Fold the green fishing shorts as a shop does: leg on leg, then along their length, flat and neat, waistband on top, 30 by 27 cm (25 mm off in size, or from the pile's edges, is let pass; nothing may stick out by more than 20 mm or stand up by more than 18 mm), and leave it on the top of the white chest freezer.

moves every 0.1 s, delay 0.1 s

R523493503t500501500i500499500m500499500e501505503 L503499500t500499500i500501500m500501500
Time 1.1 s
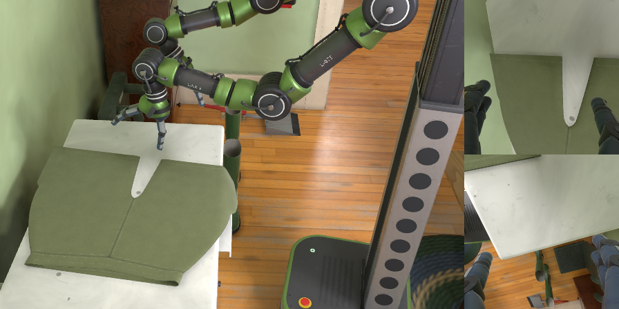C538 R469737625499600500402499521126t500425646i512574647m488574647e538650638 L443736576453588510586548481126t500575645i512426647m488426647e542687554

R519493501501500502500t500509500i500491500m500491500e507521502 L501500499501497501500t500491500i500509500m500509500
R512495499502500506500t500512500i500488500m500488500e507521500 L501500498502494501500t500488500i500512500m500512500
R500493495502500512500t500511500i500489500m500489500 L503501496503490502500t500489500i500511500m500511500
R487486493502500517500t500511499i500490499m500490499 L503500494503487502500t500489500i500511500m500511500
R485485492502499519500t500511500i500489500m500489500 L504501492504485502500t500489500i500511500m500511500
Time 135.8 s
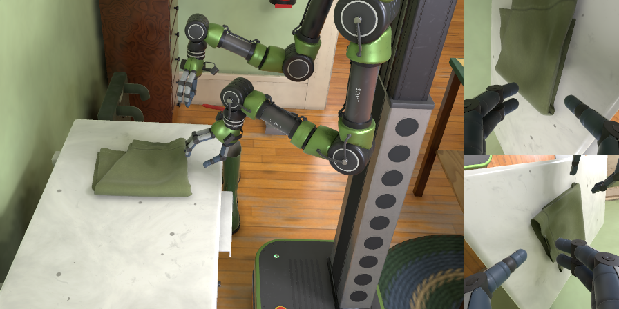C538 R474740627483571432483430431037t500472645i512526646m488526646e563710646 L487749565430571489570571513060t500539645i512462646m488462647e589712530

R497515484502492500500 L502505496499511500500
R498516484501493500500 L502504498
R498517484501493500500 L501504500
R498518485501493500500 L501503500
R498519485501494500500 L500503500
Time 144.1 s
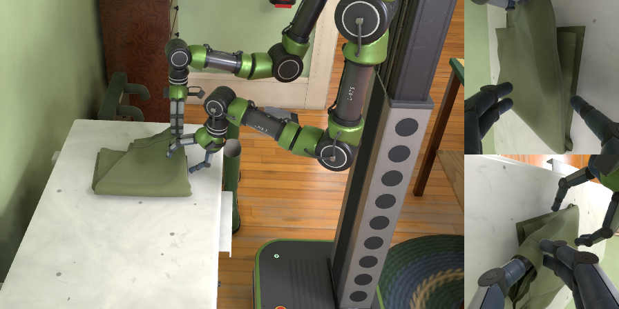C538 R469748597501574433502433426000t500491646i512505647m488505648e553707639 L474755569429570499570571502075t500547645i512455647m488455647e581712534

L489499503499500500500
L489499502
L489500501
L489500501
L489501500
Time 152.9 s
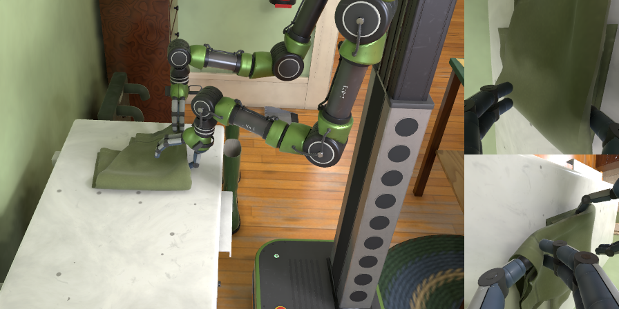C538 R469755611501574433502433426000t500491646i512505647m488505648e554708642 L466757570429571498571571501079t500550645i512455647m488455647e573712538

L511497500t500497500
R501500500 L513498500t500496500
L516498500t500496500
L518498500
R501501500 L520498500
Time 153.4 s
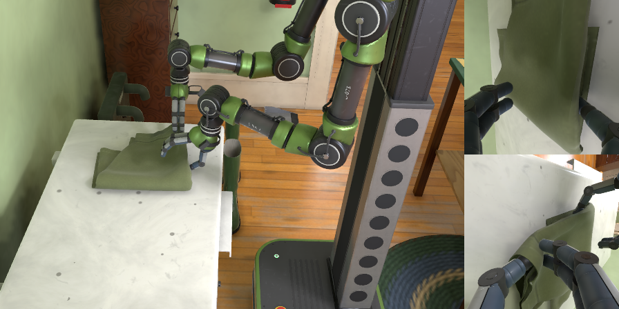C538 R469755611501574433502433426000t500491646i512505647m488505648e554708642 L471756570429571498571571501076t500548645i512455647m488455647e577712536

R501502500 L520498499
R501503500 L520498499
R501504500 L520497500
R501505500 L520495500
R501506501 L520493500
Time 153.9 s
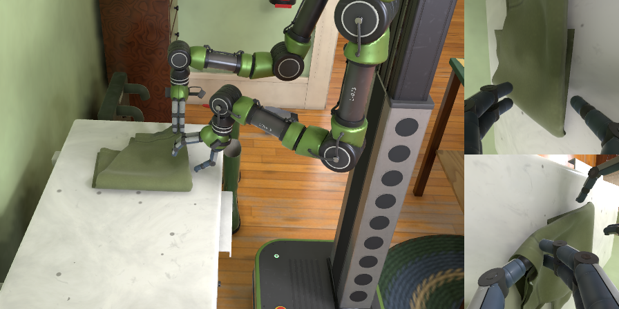C538 R469756611502574433502433426000t500491646i512505647m488505648e554708642 L480755570429570498570571501075t500547645i512455647m488455647e583712533

R501507501 L520491500
R501507501 L521490500
R501508501 L521489499
R501508501 L520489499
L515492499
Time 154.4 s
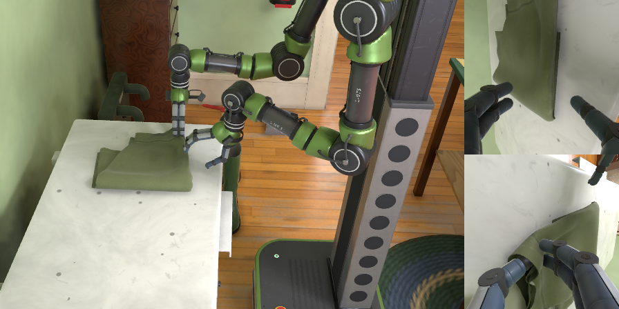C538 R469760611502574433502433426000t500491646i512505647m488505648e555708642 L488751570429570498570571501075t500547645i512455647m488455647e589712530

R501502500
hold
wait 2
Rt500515492i500491495m500488494
Rt500502496i500502498m500500497
Rt500488499i500515500m500515499
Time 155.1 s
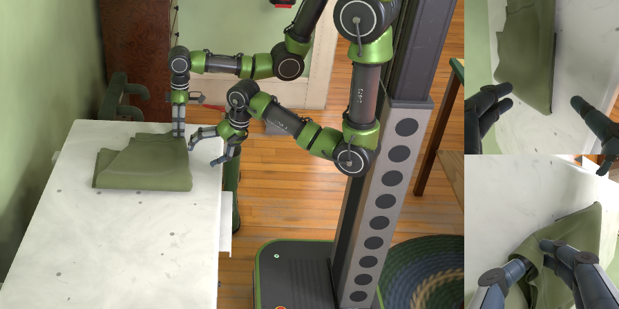C538 R469761611501574433502433426000t500491646i512506647m488505648e555708642 L491750570429571498571571501075t500547645i512455647m488455647e592712528

Rt500483500i500519500m500517499
Rt500481501i500520501m500521500
Rt500490500i500510500m500511500
Rt500497500
hold
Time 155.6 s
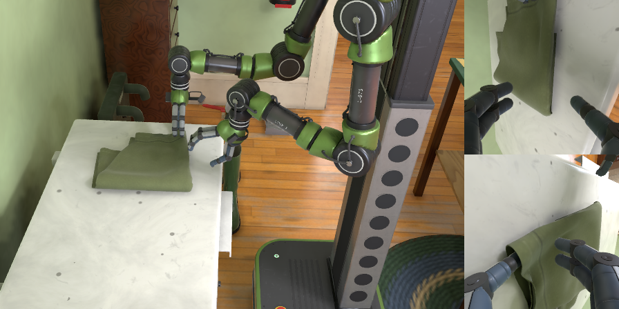C538 R469761611501574433502433426035t500473645i512525646m488525646e555708642 L491750570429571498571571501075t500547645i512455647m488455647e592712528

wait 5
R501499501
R501499502
R501499504
R501500504
R501500505
R501500505
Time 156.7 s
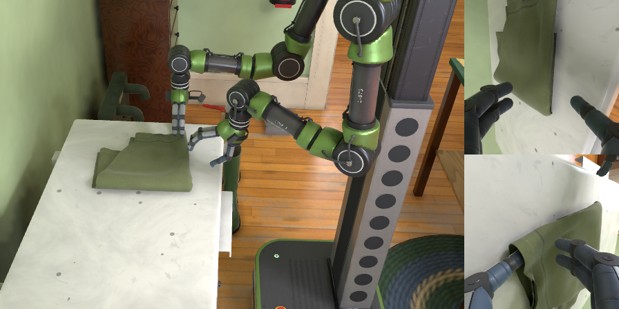C538 R469761612501574433502433426035t500473645i512525646m488525646e555708643 L491750570429571498571571501075t500547645i512455647m488455647e592712528

R501499506
R501499506
R501499508
R502499509
R502499512
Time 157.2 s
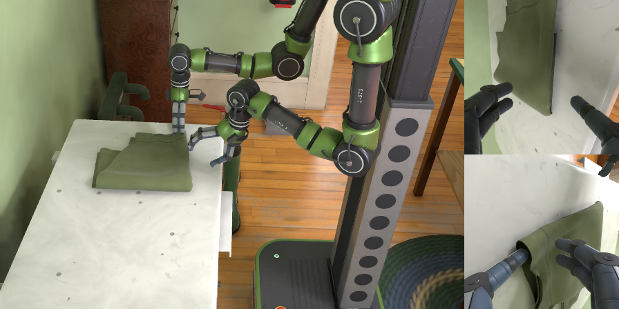C538 R469761615502574433502433426035t500473645i512525646m488525646e555708643 L491750570429571498571571501075t500547645i512455647m488455647e592712528

R502500513
R501500513
R501500512
R501499511
R500499509
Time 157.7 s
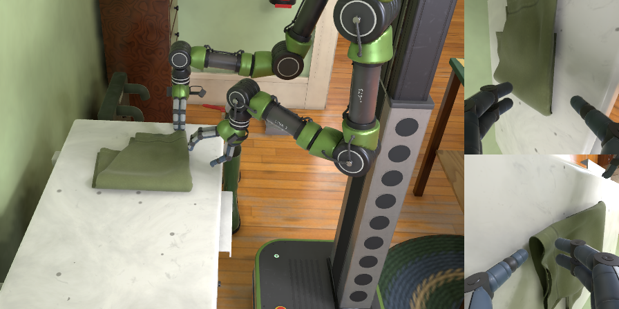C538 R469761621501574433502433426035t500473645i512525646m488525646e555708645 L491750570429571498571571501075t500547645i512455647m488455647e592712528

R499498507
R498496505
R497492504
R496488503
R495484503
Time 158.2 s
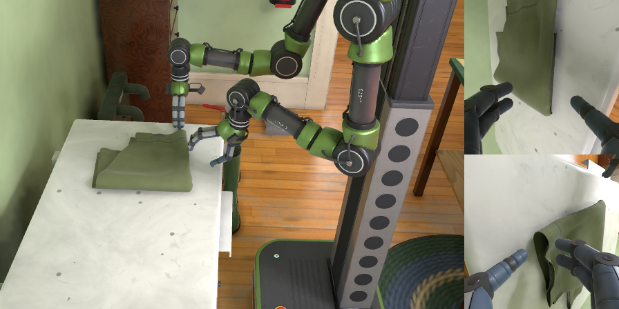C538 R468759623502574433502433426035t500473645i512525646m488525646e554708645 L491750570429571498571571501075t500547645i512455647m488455647e592712528

R494480503
R494477503
R494474502
R493473502
R494477502
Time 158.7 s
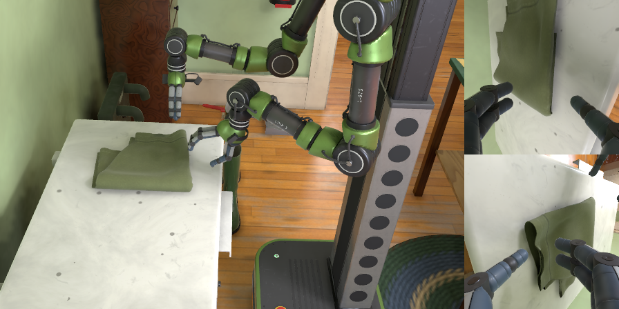C538 R465750624501574433502433426035t500473645i512525646m488525646e551707646 L491750570429571498571571501075t500547645i512455647m488455647e592712528

R496485501
hold
hold
hold
R495500494500502500500 L497495499t500496500i500504500m500504500
R488500488500504500500 L493491497t500488500i500512500m500512500
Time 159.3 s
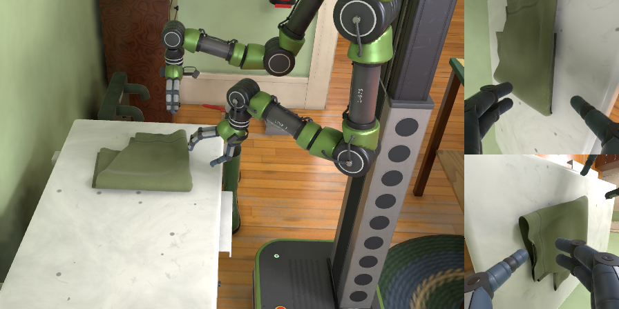C538 R463746625501574433502433426035t500473645i512525646m488525646e548706646 L491750570429571498571571501075t500547645i512455647m488455647e592712528

R482500483500506500500 L487488496501500500500t500488500i500512500
R480500483500506500500 L485488494t500488500i500512500m500512500
R481501483500506500500 L482489494t500498500i500501500m500502500
R482501484500506500500 L480490494t500493499i500505499m500506499
R484501485500506500500 L478493494t500498500i500501500m500501500
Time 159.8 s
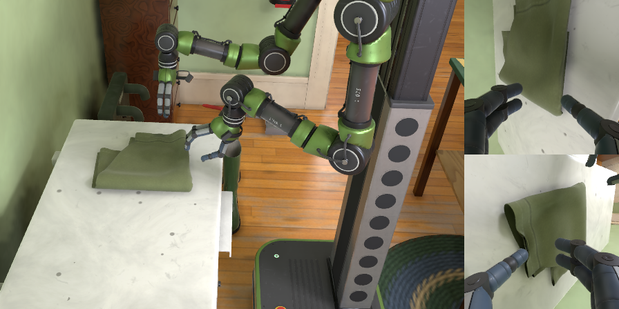C538 R456746618497574433497433426035t500473645i512525646m488525646e543704644 L485745568429571499571571502049t500534645i512467647m488468647e588712531

R485501485500507501500 L476495493t500493499i500505499m500506499
R485502486500507501500 L472498492t500498500i500502500m500503500
R486502487500507500500 L467499491t500497500i500503500
R487503488500506500500 L461500491t500491498i500507499m500507499
R488503488500506500500 L456500490t500499500i500501500m500501500
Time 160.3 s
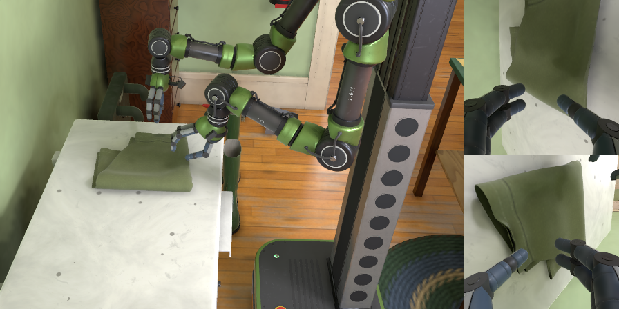C538 R450747612490574434489433427035t500473645i512525646m488525646e539702642 L474744565429571499571571502040t500529645i512471646m488472646e579712535

R490504489500506500500 L451500490t500502501i500500501m500499501
R490503490500506500500 L449500489i500498501m500497501
R492503491500506500500 L448501489500500500500
R492503492500506500500 L449501489
R494504493500505500500 L451501490t500501500
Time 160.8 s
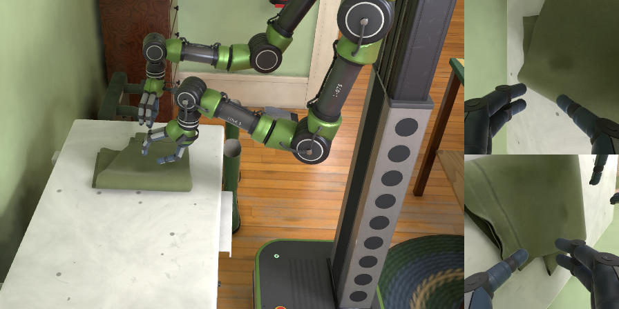C538 R444749607485574435483433428035t500473645i512525646m488525646e536700640 L453744560429571499571571502039t500528646i512472647m488473647e562710539

R494504493500504500500 L455501491
R495505494 L461501493
R496506494 L466502494
R496507495 L471503495
R497508495 L475506496
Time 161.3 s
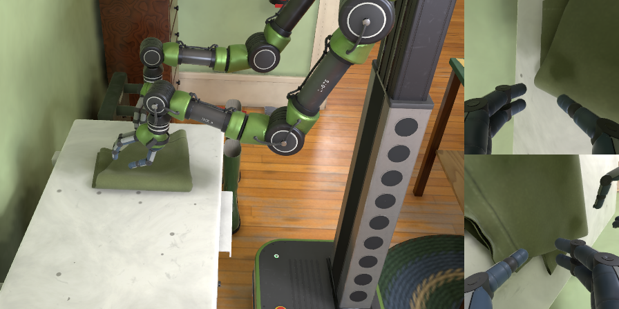C538 R441751604481574436479433429035t500473645i512525646m488525646e534699639 L434746556430571499571570502040t500529646i512472647m488472647e545705541

R497508496 L479508497
R498509496 L481510497
R498508498 L486511498
R499507498 L491511499
R500506499 L496510500
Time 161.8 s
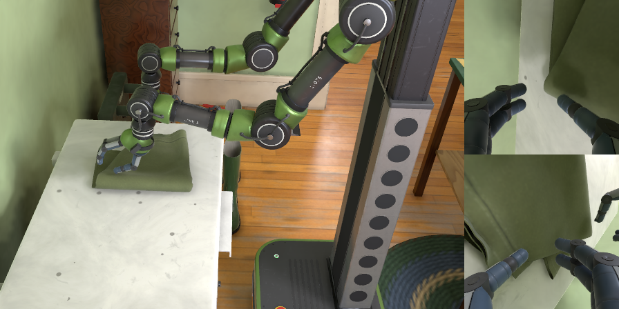C538 R440755602482574436479433429035t500473645i512525646m488525646e532698638 L424750554430571499571570502040t500529646i512472647m488472647e537701541

R501505500 L499510500
R501504500 L501510500
R501504500 L501509500
R501504500 L501509500
R501504500 L501509500
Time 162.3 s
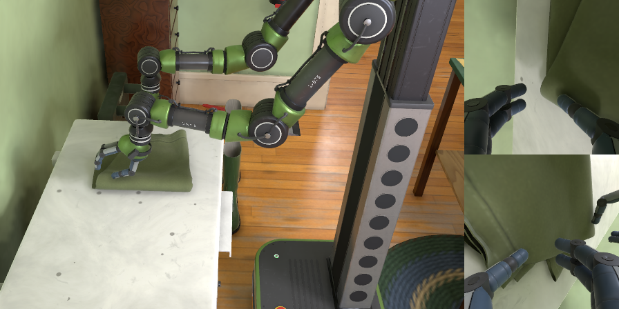C538 R439758602481574436479433429035t500473645i512525646m488525646e532698638 L423754554429571499571571502040t500529646i512472647m488472647e536700541

R501503500 L501509500
R501503500 L502508500
L501506500
hold
hold
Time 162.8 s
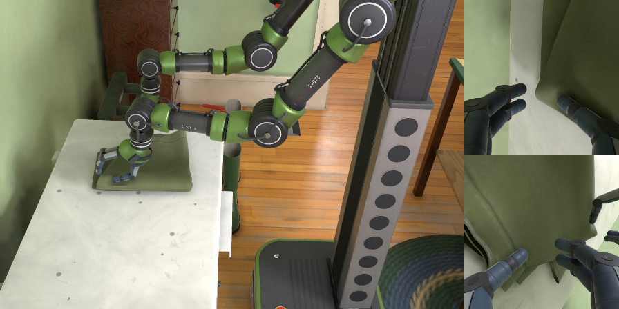C538 R439760602481574436479433429035t500473645i512525646m488525646e532698638 L423758554429571499571571502040t500529645i512472647m488472647e535700541

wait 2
L501501500
L501502500
L501502500t500501500
L501503500
L501503500
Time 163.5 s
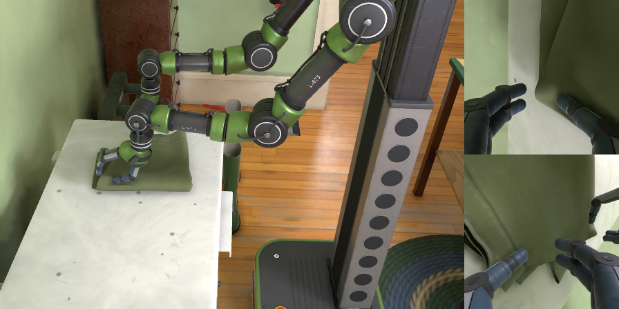C538 R439760602481574436479433429035t500473645i512525646m488525646e532698638 L423759554430571499571571502039t500528645i512472647m488472647e535700541

L501503500
L501503500t500502501
L501503500t500503501
L500504500
L500504500t500504501
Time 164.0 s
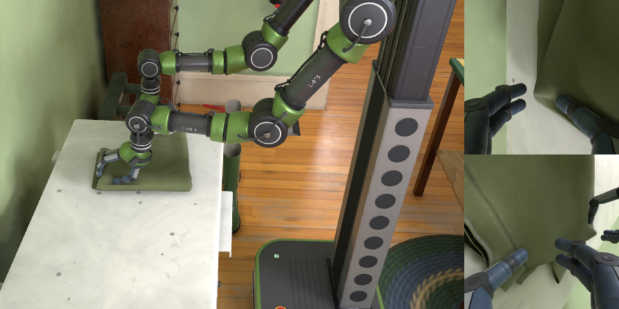C538 R440760602481574436479433429035t500474645i512525646m488525646e532698638 L423760554430571499571570502038t500527645i512472647m488472647e535700541

L500504500t500505501
L501505499
Lt500506501
Lt500507501
L500499500
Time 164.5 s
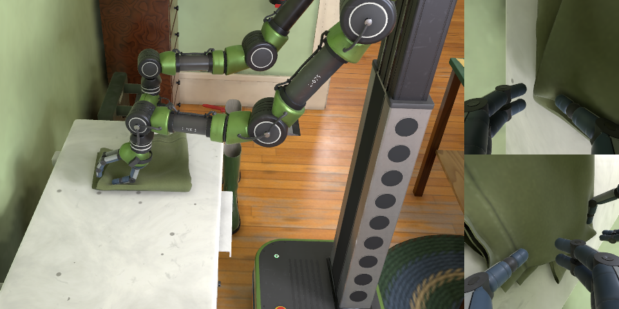C538 R440760602481574436479433429035t500474645i512525646m488525646e532698638 L423761554430571499571570502037t500526645i512472647m488472647e535699541

L500499500t500508502
Lt500509502
hold
Lt500508501
hold
hold
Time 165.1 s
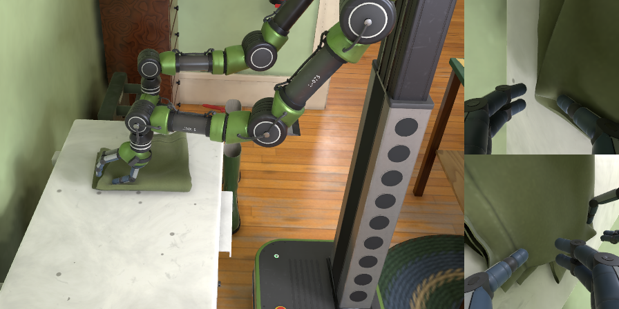C538 R440760602481574436479433429035t500474645i512525646m488525646e532698638 L422760554429571499571571502040t500529645i512472647m488472647e535699541

hold
R501500500 L502502499
R501501500
R501502500
R501503500
hold
R501502500
R501502500
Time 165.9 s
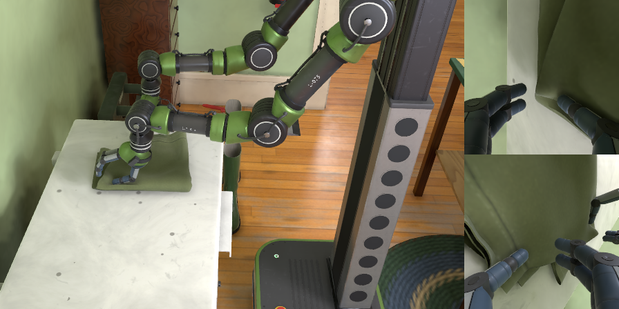C538 R440761602481574436479433429035t500474645i512525646m488525646e532698638 L423760554429571499571571502040t500529645i512472647m488472647e535700541

R501503500
hold
R500503499
R500503499
R501503499
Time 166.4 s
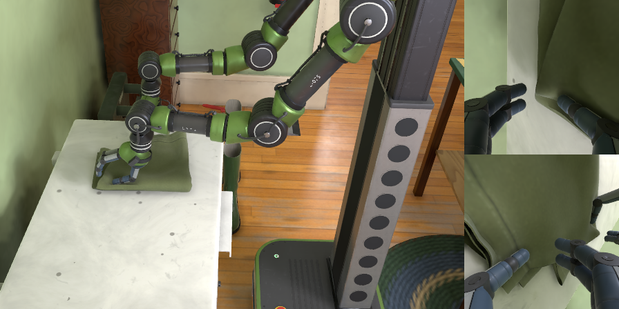C538 R439762602481574436479433429033t500475645i512525646m488525646e531697638 L423760554429571499571571502040t500529645i512472647m488472647e535700541

R501499500 L501500500
R501499500t500497501
Rt500496501
Rt500496501
hold
Rt500496501
Rt500495501 Lt500505502
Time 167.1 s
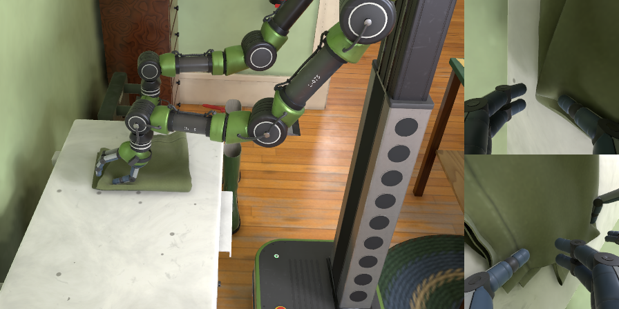C538 R439762602481574436479433429033t500475645i512525646m488525646e531697638 L423760554429571499571571502041t500530645i512472647m488472647e535700541

hold
R501501502
R501501504 Lt500505501
R501501505
R501501505t500495501 Lt500504500
R501502505t500495502
R501502506
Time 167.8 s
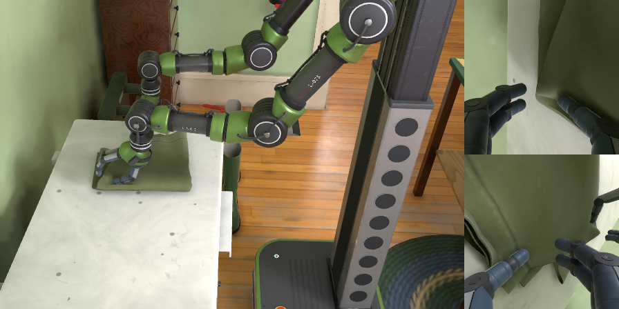C538 R439762603481574436479433429034t500475645i512525646m488525646e531697638 L423760554429571499571571502040t500530646i512472647m488472647e535700541

R502502506t500494502
L501497499t500505500
Rt500492501 L501492499
R501501502 L501488499t500504500
Rt500491501 L502486500
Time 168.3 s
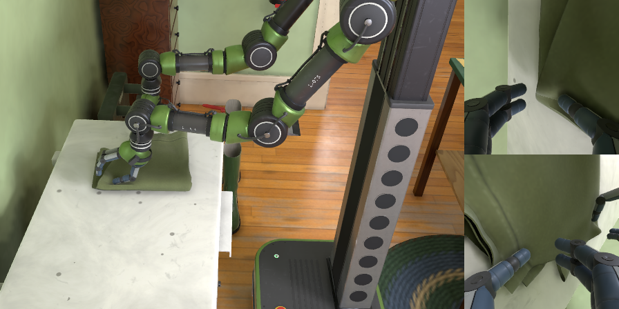C538 R439762605481574435479433429032t500476646i512525646m488525646e531698639 L423759554430571499571570502042t500531646i512472647m488472647e535700541

L503486500t500501500
Rt500491501 L504486501t500499500
Rt500491501 L505488500t500497500
L506489500t500496500
Rt500491501 L508490500
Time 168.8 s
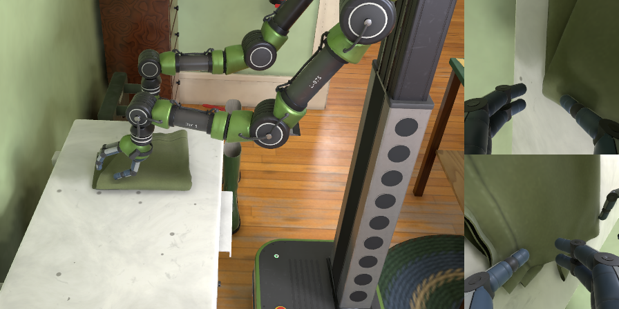C538 R439762605481574436479433429034t500475645i512525646m488525646e531698639 L424753554429571499571571502043t500532646i512472647m488472647e536700541

L511490500
L513491500
Rt500491502 L516492500
L513494501
hold
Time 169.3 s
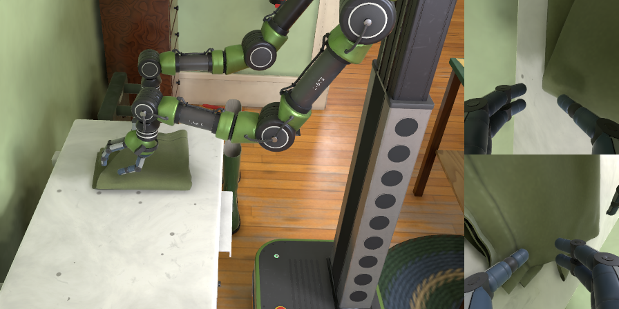C538 R439762605481574436479433429034t500474645i512525646m488525646e531698639 L428750554429571499571571502040t500529646i512472647m488472647e541703541

hold
L501499500
hold
hold
L505501500500500502500
L510504500500500505500
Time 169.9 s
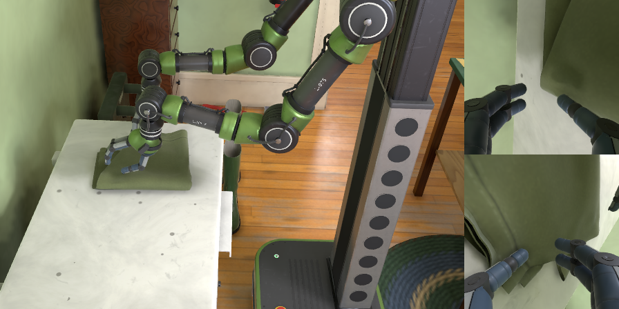C538 R439761605481574436479433429035t500474645i512525646m488525646e531698639 L430749554429571499571571502040t500529646i512472647m488472647e542703541

L513506500500500506500
L514506500500500507500
L514505500500500507500
L514505501500500507500
L514506501500500507500
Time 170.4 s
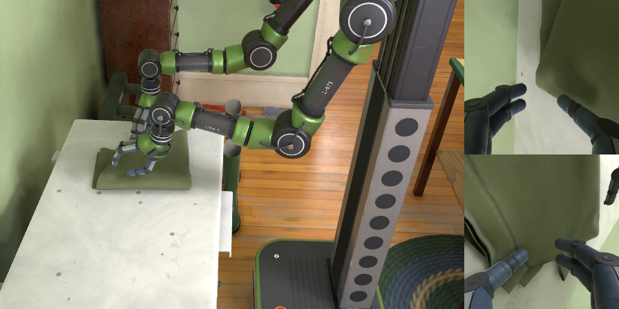C538 R439761605481574436479433429035t500474645i512525646m488525646e531698639 L435751554423564499564577502040t500529646i512472647m488472647e551707540

L513505501500500506500
L510503500
L505501500500500502500
hold
hold
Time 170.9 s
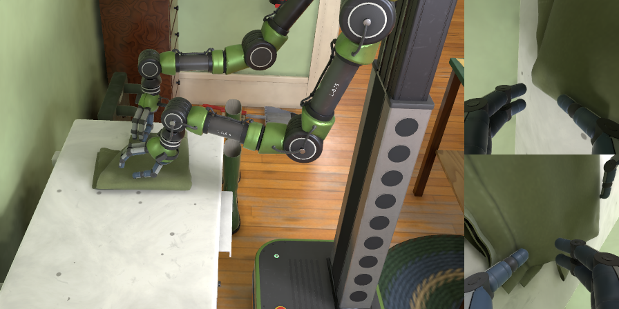C538 R439761605481574436479433429035t500474645i512525646m488525646e531697639 L439752554419559498559581502040t500529646i512472647m488472647e558709539

L501500500
hold
L501501500
L501502500
L501504500
Rt500492502 L501505501
L500505501
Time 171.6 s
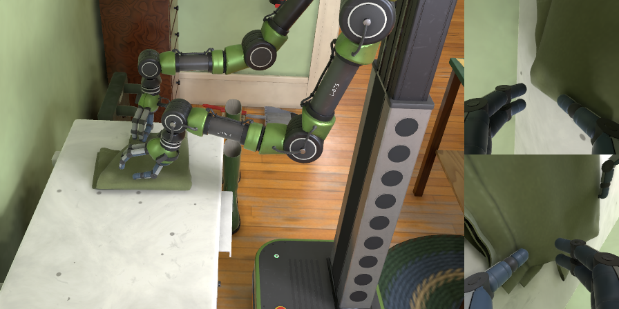C538 R439761605481574436479433429035t500474645i512525646m488525646e531697639 L439754554419559498559581502040t500529646i512472647m488472647e559709539

L500505501
L500505500
L501506500
L501506500
L501506500
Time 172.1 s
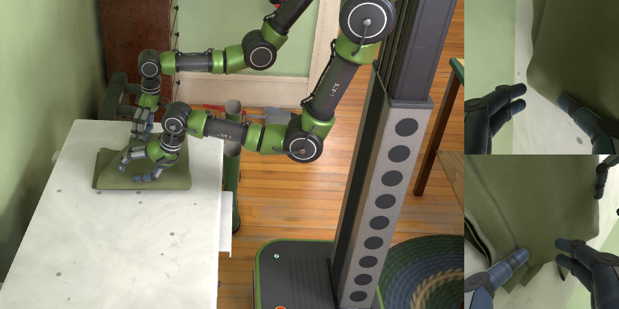C538 R439761605481574436479433429034t500474646i512525646m488525646e531697639 L439756554419559498559581502040t500529646i512472647m488472647e559709539

L501505500
L501505500
L501506500
Rt500491501 L500506500t500501500
L500506500t500502500
